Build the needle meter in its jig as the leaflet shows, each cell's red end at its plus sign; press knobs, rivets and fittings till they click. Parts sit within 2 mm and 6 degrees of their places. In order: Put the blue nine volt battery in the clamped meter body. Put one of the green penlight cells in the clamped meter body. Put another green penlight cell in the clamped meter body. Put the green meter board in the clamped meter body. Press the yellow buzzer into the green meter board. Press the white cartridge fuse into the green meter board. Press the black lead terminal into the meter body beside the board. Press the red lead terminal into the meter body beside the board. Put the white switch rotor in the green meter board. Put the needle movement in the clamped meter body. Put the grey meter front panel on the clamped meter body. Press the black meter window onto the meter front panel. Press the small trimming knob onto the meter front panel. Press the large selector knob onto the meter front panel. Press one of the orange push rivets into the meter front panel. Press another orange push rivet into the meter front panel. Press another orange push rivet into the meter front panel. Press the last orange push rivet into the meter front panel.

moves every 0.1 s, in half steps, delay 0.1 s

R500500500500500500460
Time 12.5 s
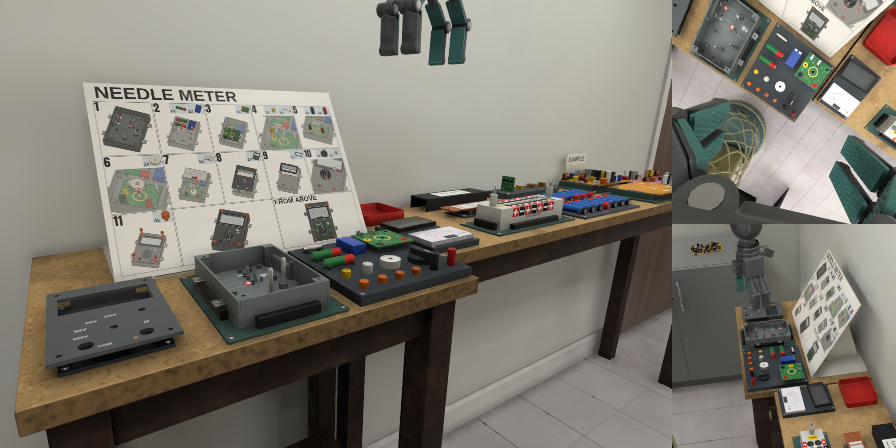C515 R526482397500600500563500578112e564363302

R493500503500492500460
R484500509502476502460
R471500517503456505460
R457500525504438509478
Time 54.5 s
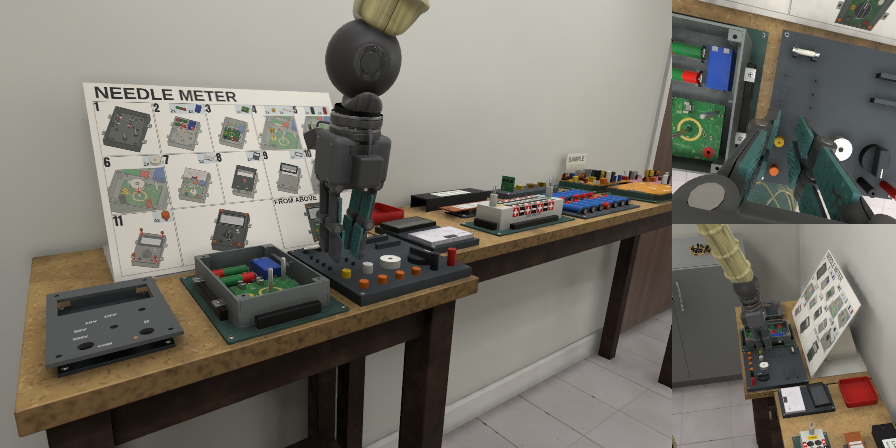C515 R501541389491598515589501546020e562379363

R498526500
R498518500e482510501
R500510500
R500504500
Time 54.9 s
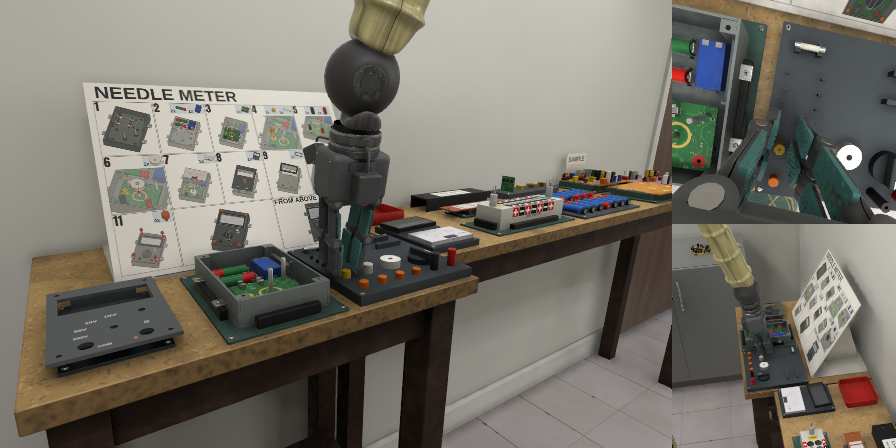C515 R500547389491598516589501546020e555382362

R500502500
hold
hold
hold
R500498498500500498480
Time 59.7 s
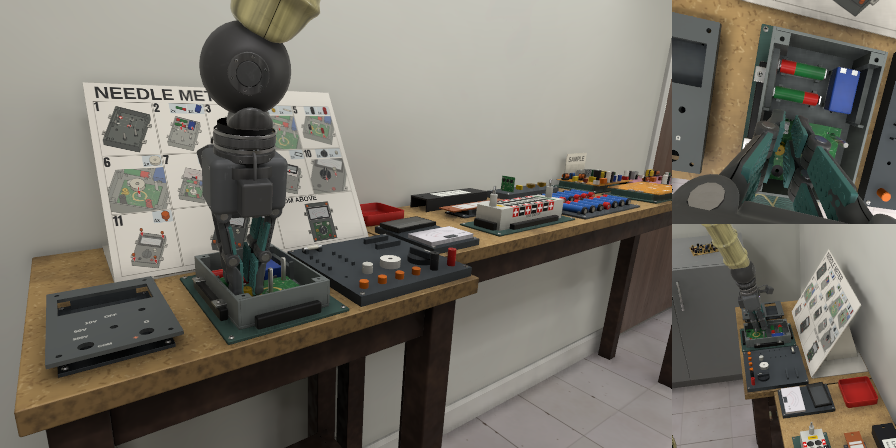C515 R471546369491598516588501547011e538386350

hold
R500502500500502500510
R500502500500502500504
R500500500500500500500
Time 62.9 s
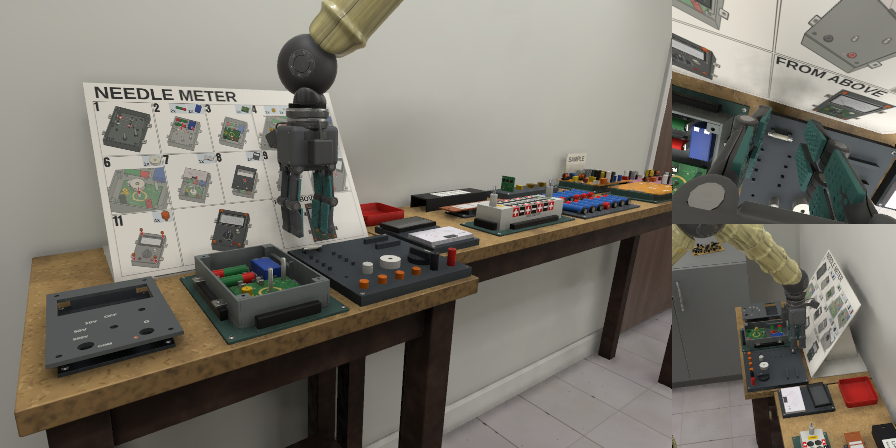C515 R487541414499600500584500555040e574402397

hold
hold
R500500498
hold
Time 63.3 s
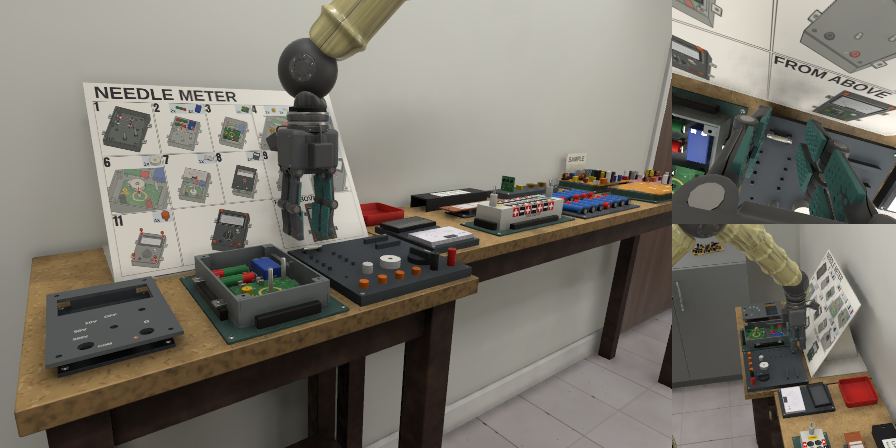C515 R487542414499600500584500555040e573402397

hold
R498512500
R498522498
R498524500
R500514500
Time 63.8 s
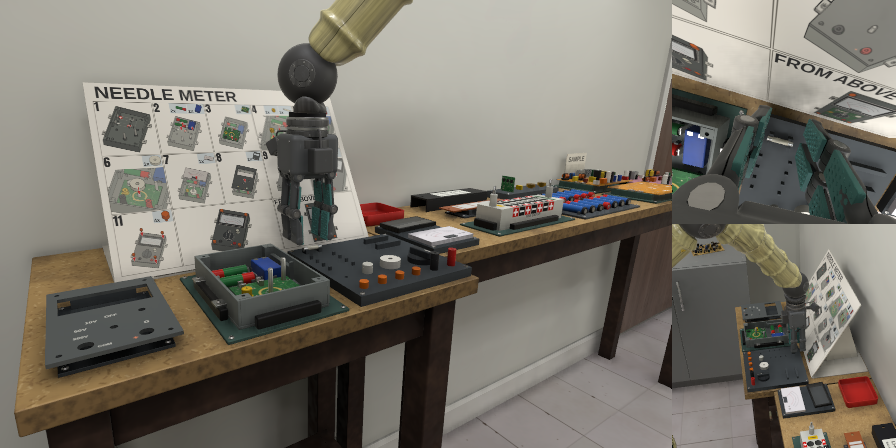C515 R487544414499600500584500555040e572403397

R500508498
R500504498
hold
hold
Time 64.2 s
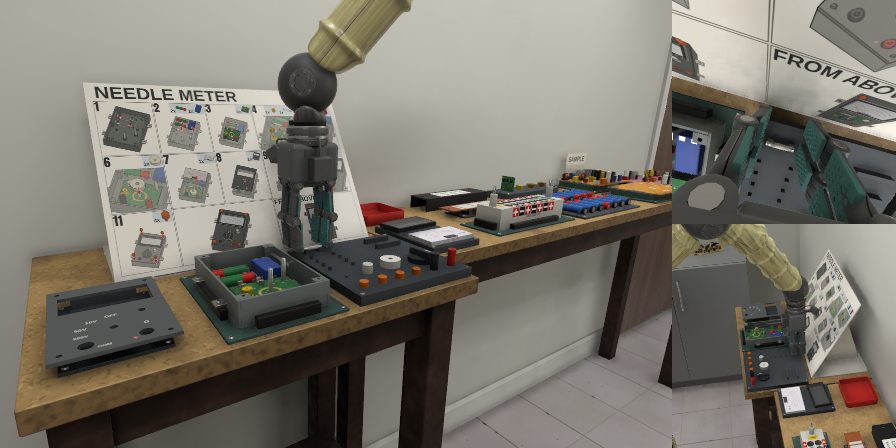C515 R487547414499600500584500555040e570404398

hold
R498500500500498500484
hold
R500500500500500500500
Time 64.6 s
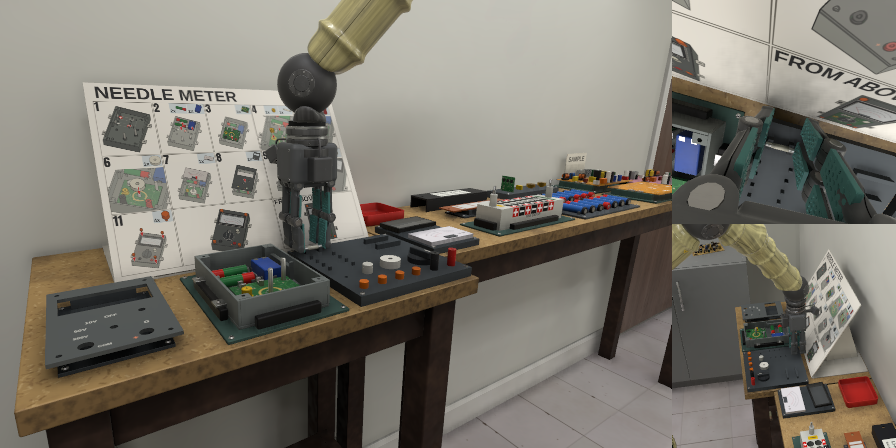C515 R487547414499600500583500555031e570404398

hold
R500490498
R500470498500500500492
R494452487
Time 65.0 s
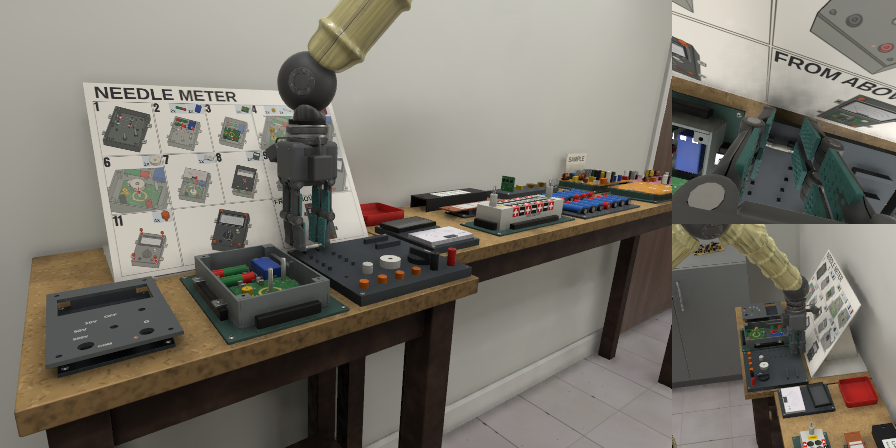C515 R487546414499600500583500555031e570404398

R486444467e514472480
R476452443e497472471
R465466423e477472461
R461482410e459476456
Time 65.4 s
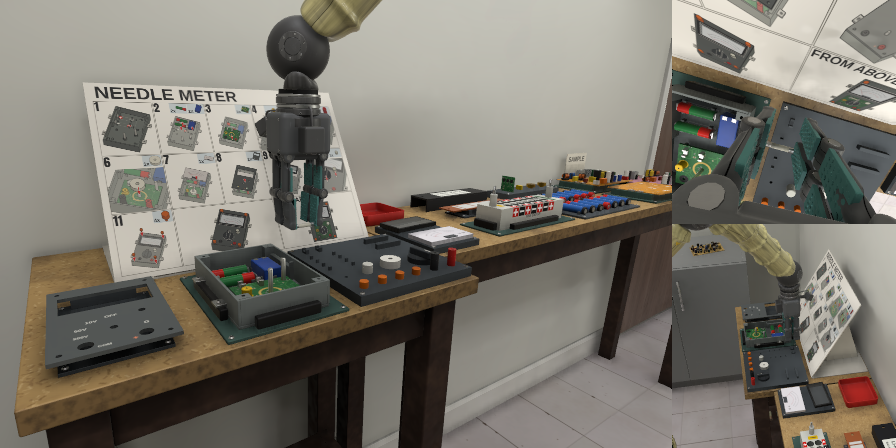C515 R483535406499600500583501555031e573398393

R458494405e451480457
R460506407e447488458
R461516412e444494461
R468522427e450500471
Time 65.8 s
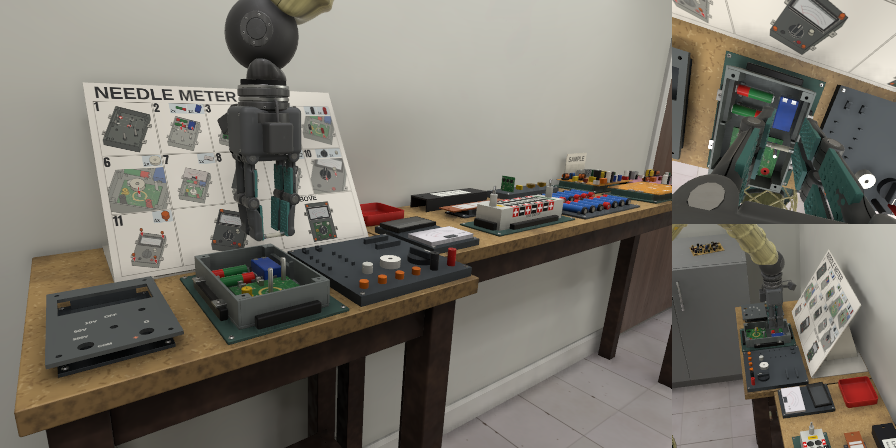C515 R474535383500600501583500555031e559393381

R478526451
R490526474
R496520489
R498510498
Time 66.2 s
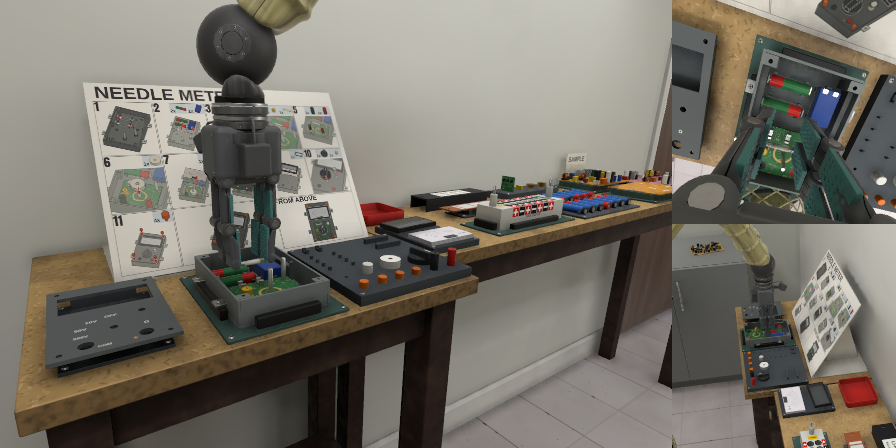C515 R470540376499600500583500555031e552394378

R500506500
hold
R500502500
hold
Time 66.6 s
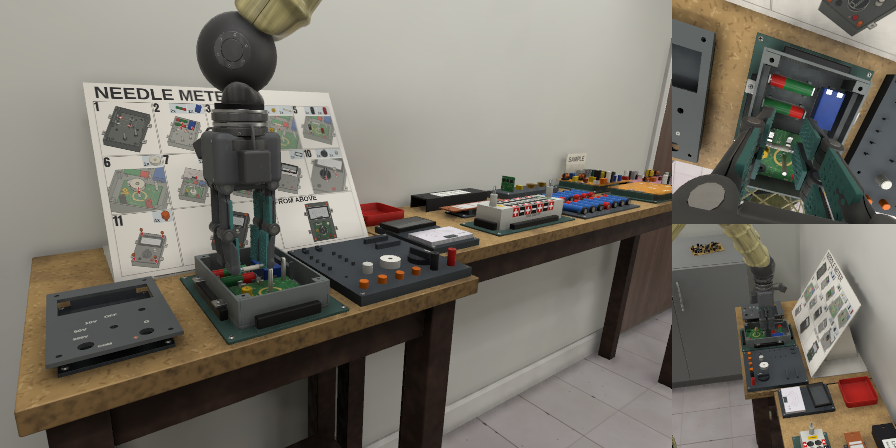C515 R470541376499600500583501555031e551395378

hold
R500504500
R498508500500502500500
R498512500
R500512500
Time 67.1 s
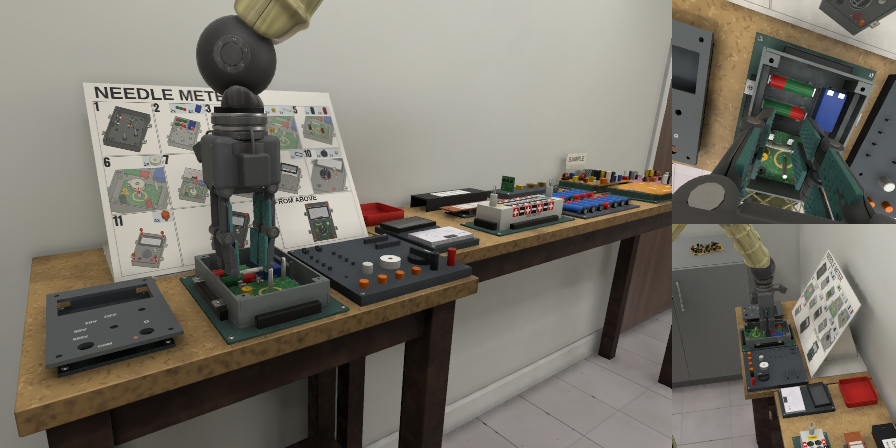C515 R470543376499600500584501555031e550395378

R500512500
R500510500
R500506500
hold
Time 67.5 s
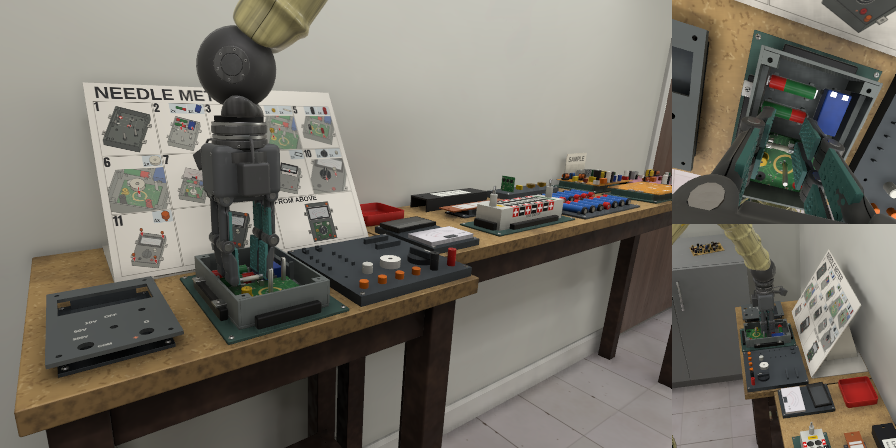C515 R470545376499600500584501554031e549396378

hold
R502510500
R502516500
R500516500500498500500
R500512498
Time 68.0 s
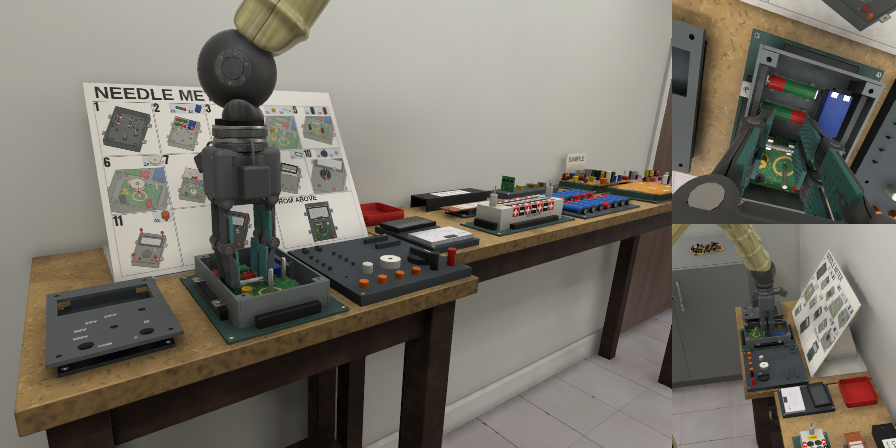C515 R470546376499600500584501555031e548397378

R500506498
R500500498
hold
hold
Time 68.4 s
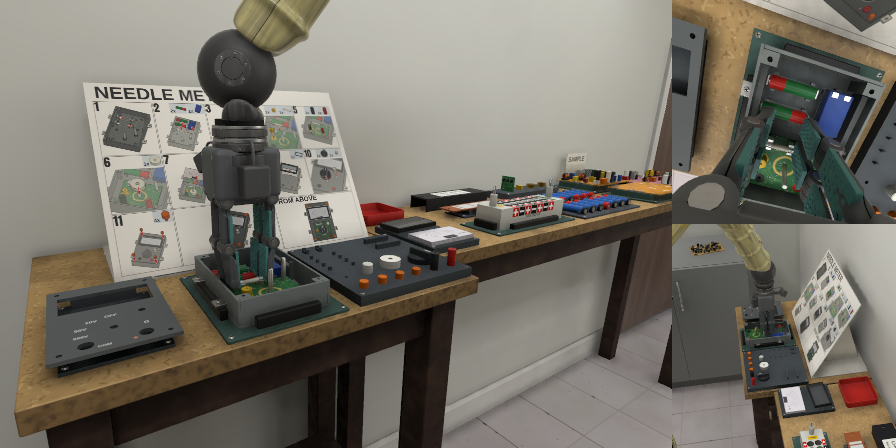C515 R470546376499600500583501555031e548397378

R500498500500500500510
R500498500500500500504
R500496500
R500484500
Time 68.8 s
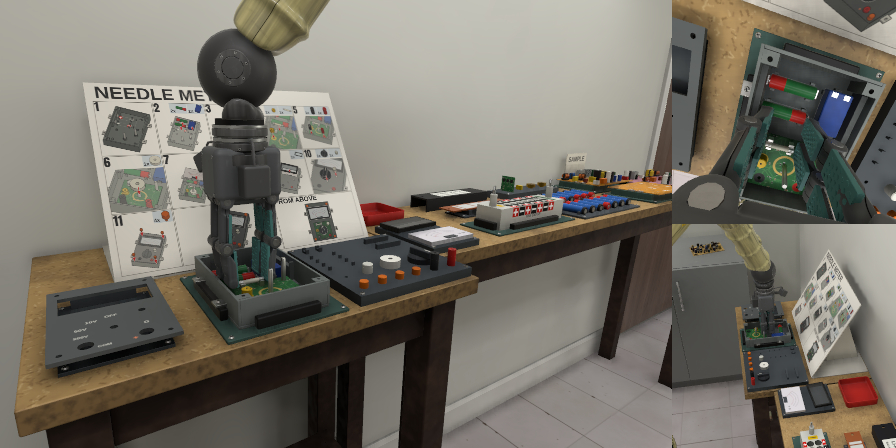C515 R470546376499600500583501555035e549397378

R500470500e522488502
R500464500e524486500
R500468500e521486498
R500480498e513492498
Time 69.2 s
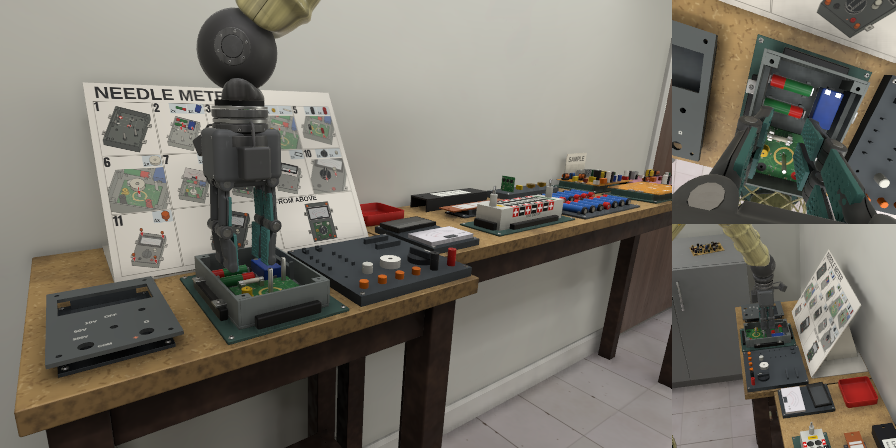C515 R470540376499600500583501555035e552394378

Re506496501
hold
hold
R515496505500498500485
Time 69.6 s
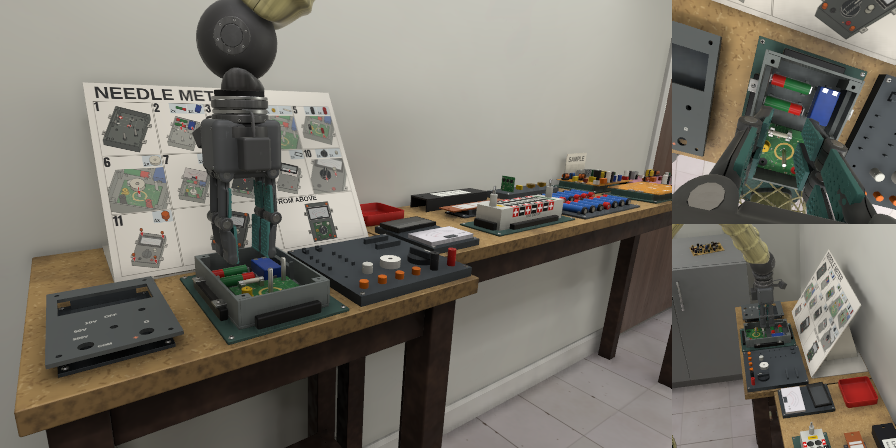C515 R470538376499600500583501555035e554393378

R534492512502494500500
R561492521502488502500
R583498527502484502500e567484520
R592498531502484502500e577484522
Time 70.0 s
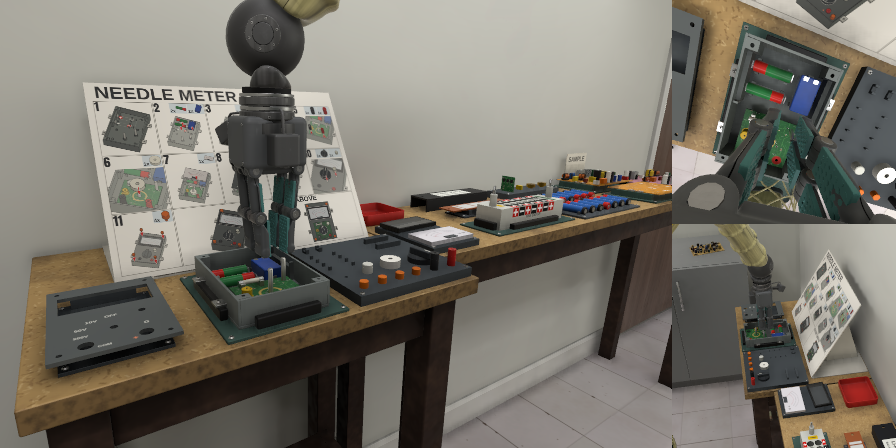C515 R480537380498600501580501560020e560391379

R596498532504482501500e580484520
R598498530504482501500e584486519
R596500530504482501500e587488516
R598500532502482500500
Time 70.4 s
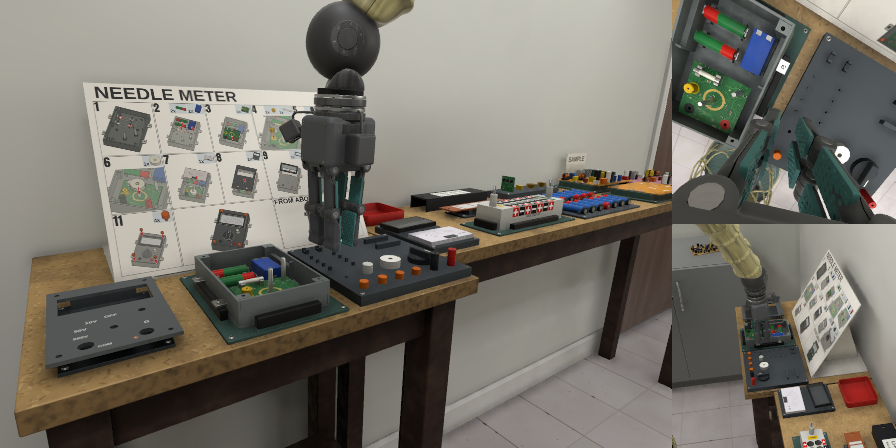C515 R500537386496600503571501570020e578387384

R596500533502482500500
R592502531504482501500
R584504527504484501500e581500511
R565504522502488500500e567504510
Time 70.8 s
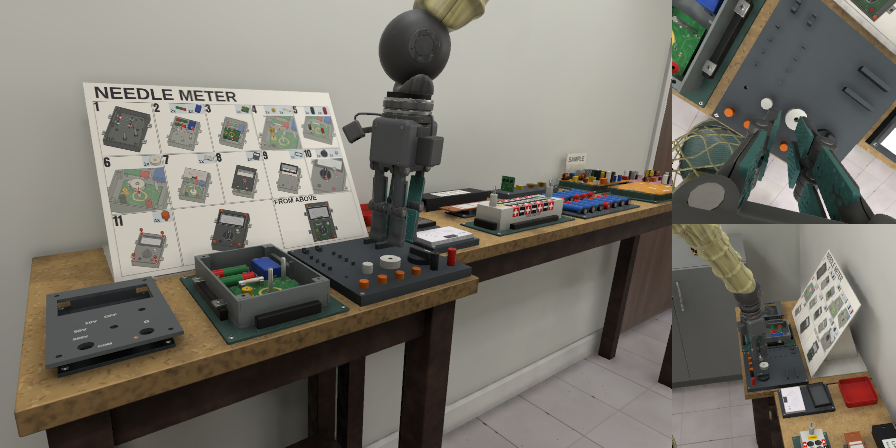C515 R521537393494600504561500579020e597386387

R546504516500492500500e546504506
R527504509502494498500e522502502
R513504504e508500501
Re498500500
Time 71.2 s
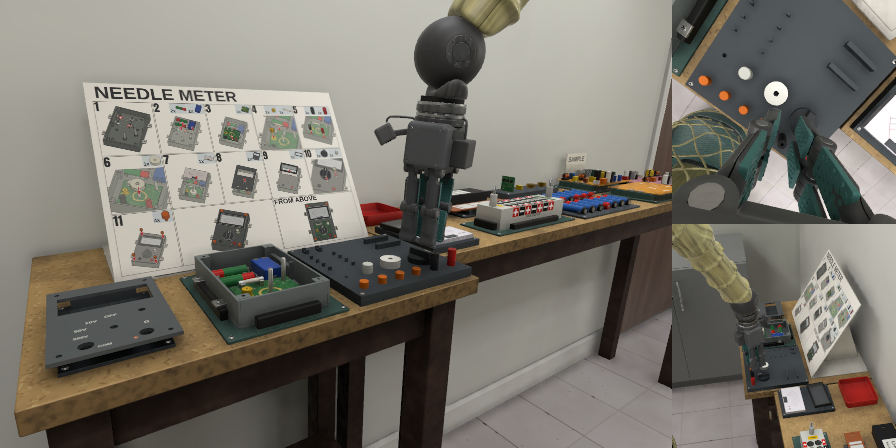C515 R530538396493600505556500583020e609387389

R502504500
hold
hold
R500498500
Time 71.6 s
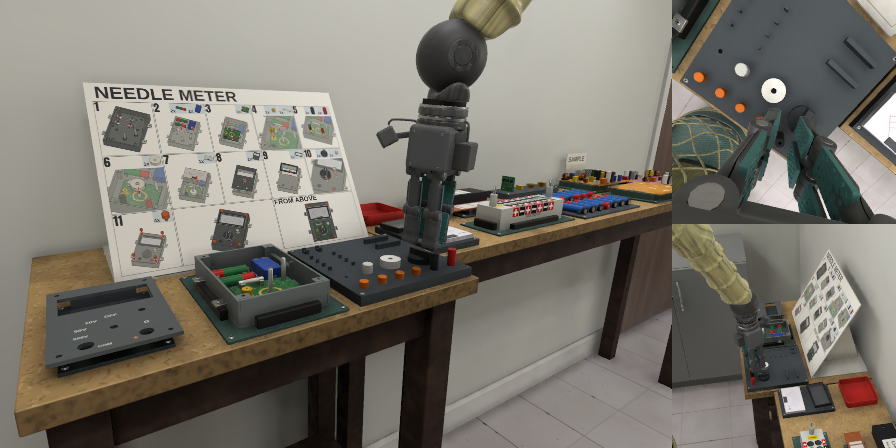C515 R530539397494600505556500583020e609387389

hold
R500502500
R500510498
R500520500498500502500
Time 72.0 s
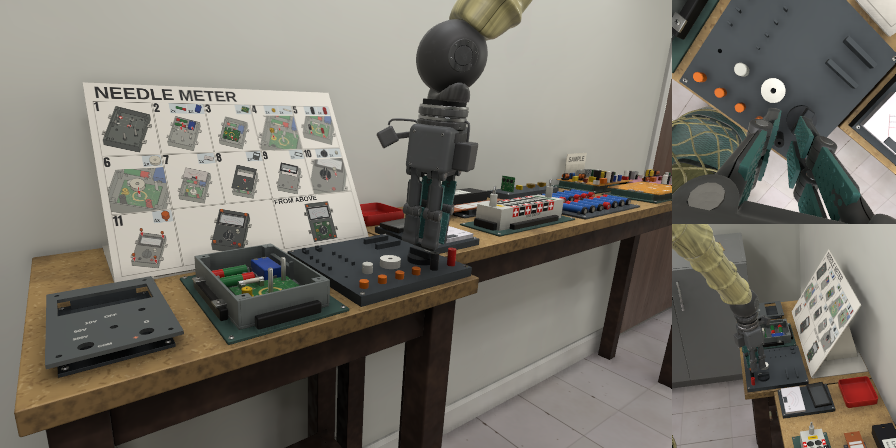C515 R530539397494600505556500583020e609387389

R500518500
R500514500
R500508498
hold
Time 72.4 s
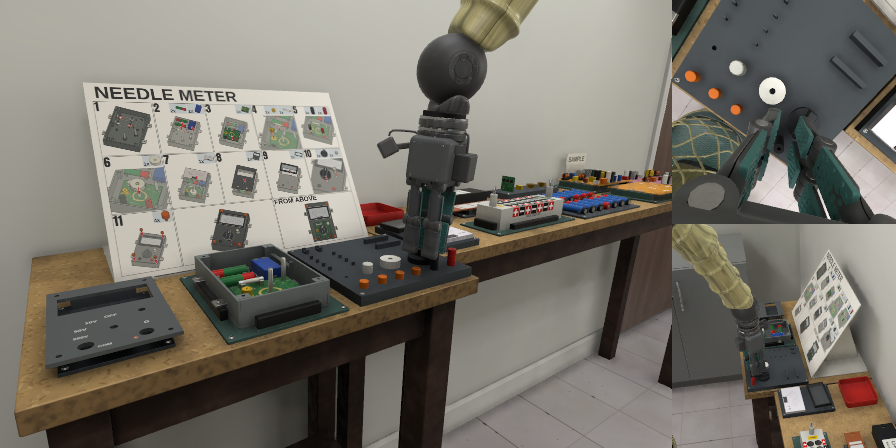C515 R531543397493600504556501583020e606389390

R500500500
hold
hold
hold
hold
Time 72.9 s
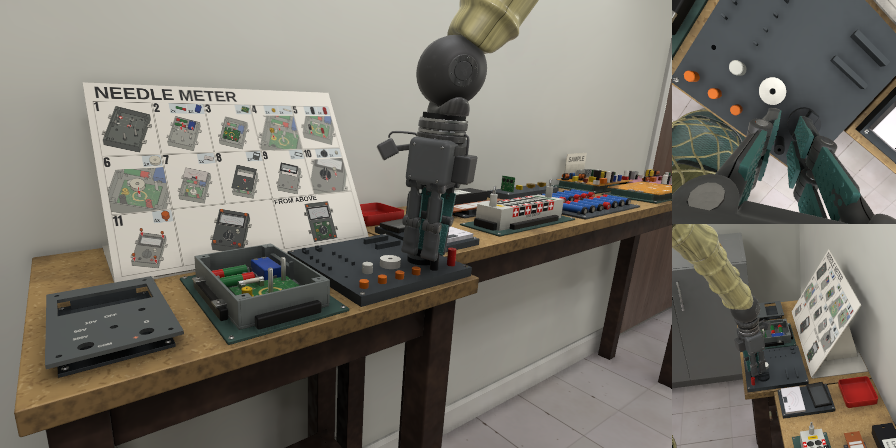C515 R530543397493600504556501583020e606389390

R500500500500500500480
hold
hold
hold
R500496498
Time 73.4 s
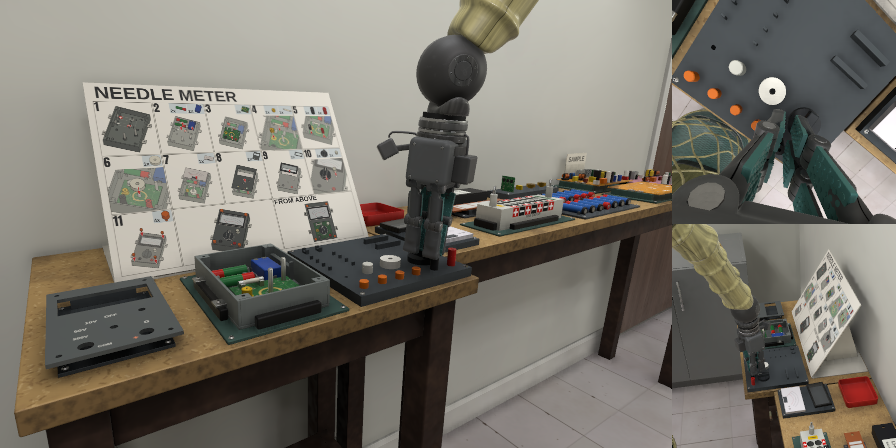C515 R531543397493600504556501583010e606389390

R500478498
R496458497
R480446486
R458446474e501484482
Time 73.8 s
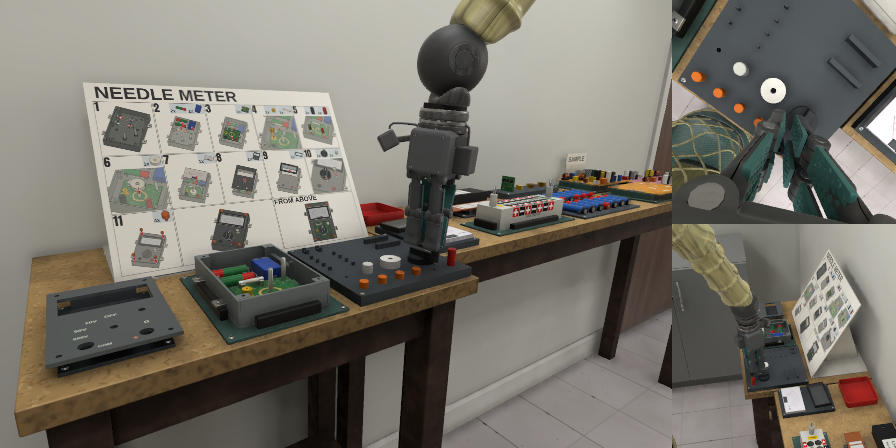C515 R530539397493600504556501583010e610388389

R434458460e464484483
R417474451e434486482
R410488445e416492481
R407494443e410496482
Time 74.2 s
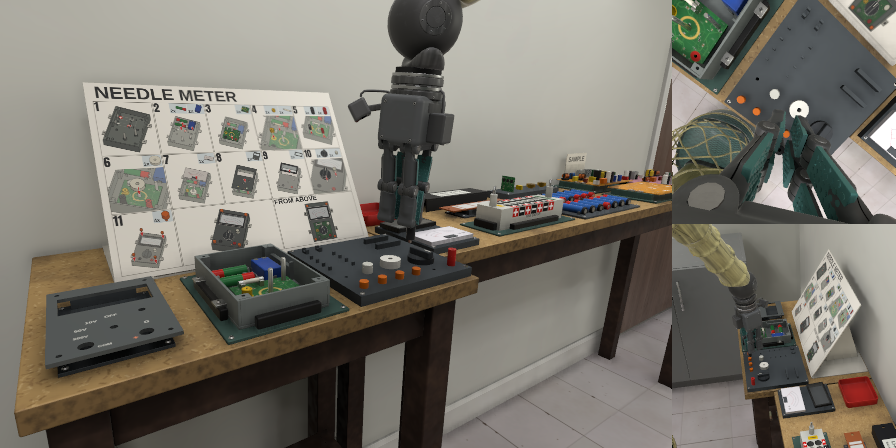C515 R518530389493600504556500583010e603384384

R406498445e410498482
R407500443e410502480
R407504443e411506478
R408508445e411510478
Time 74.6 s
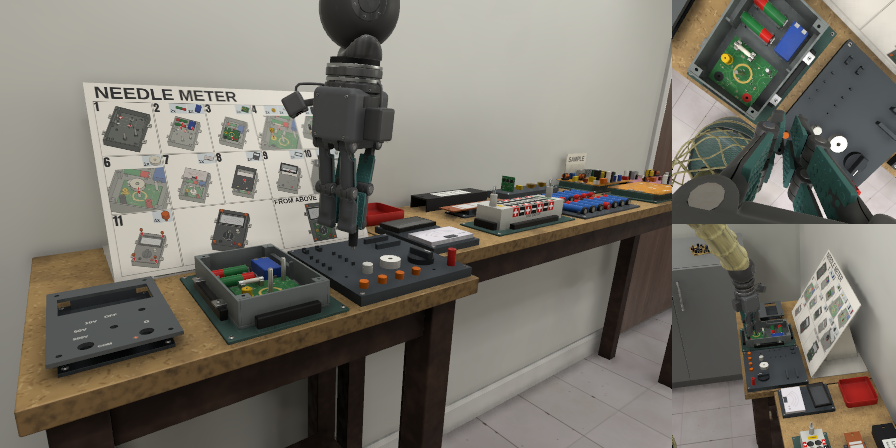C515 R498529377494600504556500583010e583383379

R410516447e409516477
R417526451e411520476
R440534463e424520480
R463534479e445518488
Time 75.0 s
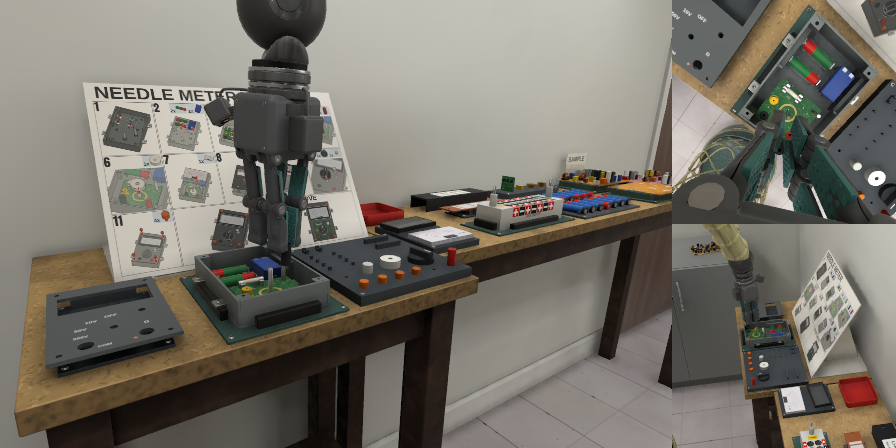C515 R479532365494600504556500583010e563386374

R485528491e466514496
R494520497e482510499
R498510500e490504498
R500504500e494502499
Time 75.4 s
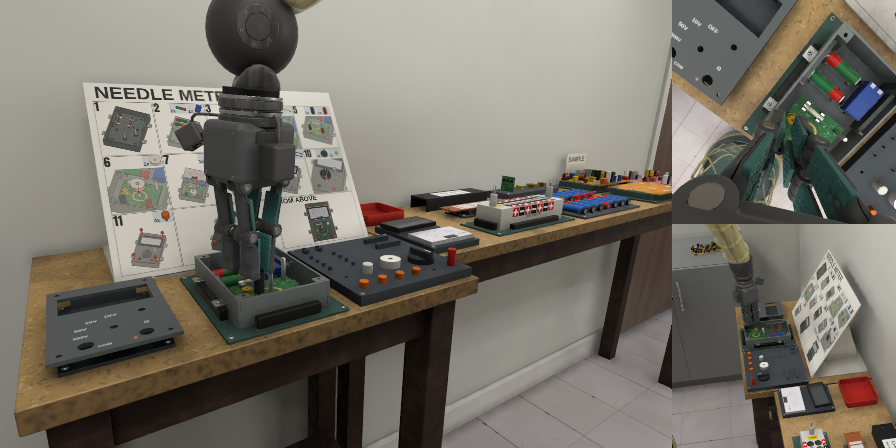C515 R474538362493600503556501583010e554389372

R500502500e498502500
Re500502500
hold
hold
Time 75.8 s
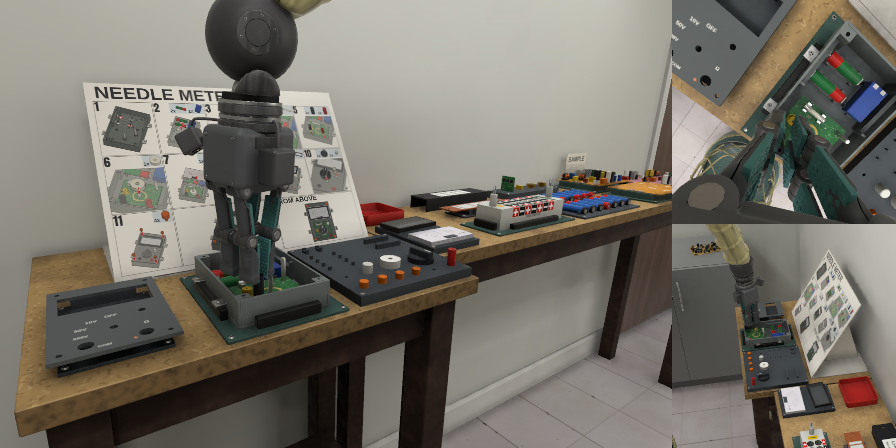C515 R474539362493600503556501583010e554389372

hold
R500504500502500498500
R500508500
R500512500
